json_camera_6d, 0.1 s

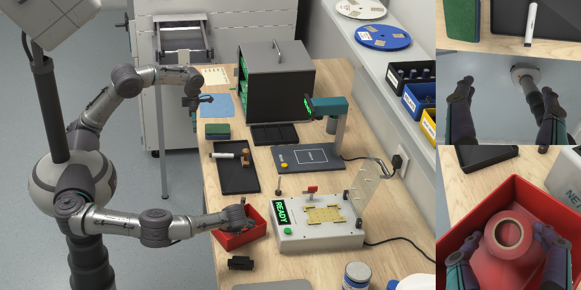R 69 238 1664, 14 23 96, 98 14 -17, 65, tips 0 -40 96, 8 36 97, -8 37 97. L -83 -80 1890, 0 80 60, 12 60 -79, 83, tips 0 49 96, 8 -48 97, -8 -48 97. Camera 2121, 1 -80 -60
{"right": {"position": [0.069, 0.238, 1.664], "rotation": [0.173, -0.963, 0.208, 0.976, 0.139, -0.170], "gripper": 0.065, "thumb": [0.000, -0.040, 0.096], "index": [0.008, 0.036, 0.097], "middle": [-0.008, 0.037, 0.097]}, "left": {"position": [-0.083, -0.080, 1.890], "rotation": [0.993, -0.069, 0.094, 0.117, 0.600, -0.792], "gripper": 0.083, "thumb": [0.000, 0.049, 0.096], "index": [0.008, -0.048, 0.097], "middle": [-0.008, -0.048, 0.097]}}

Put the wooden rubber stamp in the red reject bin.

{"right": {"position": [0.070, 0.214, 1.646], "rotation": [0.174, -0.963, 0.208, 0.975, 0.140, -0.171], "gripper": 0.067, "thumb": [0.000, -0.040, 0.096], "index": [0.008, 0.040, 0.097], "middle": [-0.008, 0.040, 0.097]}, "left": {"position": [-0.060, -0.073, 1.884], "rotation": [0.990, -0.134, 0.044, 0.116, 0.599, -0.793], "gripper": 0.070, "thumb": [0.000, 0.040, 0.096], "index": [0.008, -0.039, 0.097], "middle": [-0.008, -0.039, 0.097]}}
